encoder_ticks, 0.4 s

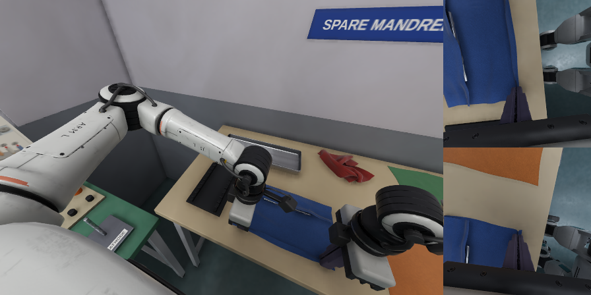R joints 109 40 -124 125 -89 65 -12, 354 -165 863, 0 0 -100, -100 -3 0, 2. L joints 93 25 -104 117 -93 77 3, 351 63 863, 0 0 -100, -100 -3 0, 2. Torso joints 352. Base. Head 25 40. Camera 146 36 1331, 70 32 -64, 42 -91 0
3294,2505,642,3466,1036,2785,1910,2,3111,2336,862,3376,990,2924,2083,2,352,0,0,2048,2332,2503

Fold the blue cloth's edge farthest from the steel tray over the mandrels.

3330,2515,671,3460,1088,2825,1883,4,3139,2345,890,3367,1036,2953,2059,3,352,0,0,2048,2332,2503
